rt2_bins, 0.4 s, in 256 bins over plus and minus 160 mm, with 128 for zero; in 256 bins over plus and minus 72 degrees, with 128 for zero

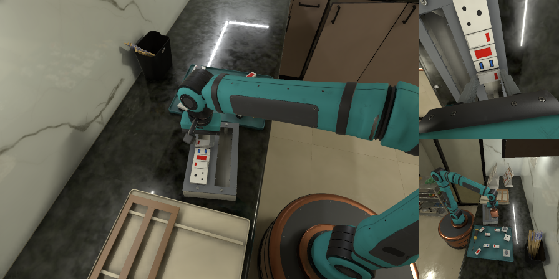R 576 -257 77, 0 0 -100, 100 -5 0, 49. Base. Camera 513 157 692, 6 -57 -82, -100 -6 -3

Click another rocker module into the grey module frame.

0 128 128 120 128 128 128 165 128 128 128
